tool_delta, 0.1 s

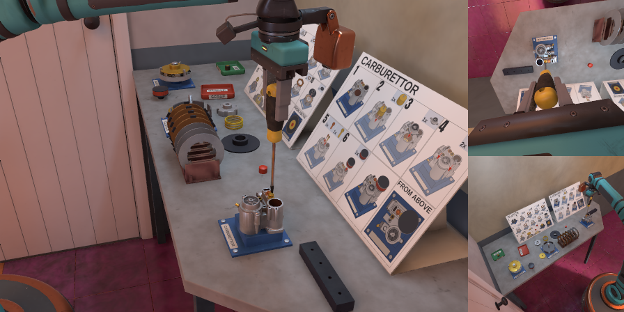R 70 315 705, 0 100 0, -38 0 92, 33. Camera 581, 0 50 87, 100 0 0

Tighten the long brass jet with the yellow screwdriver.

R501501501500500456490
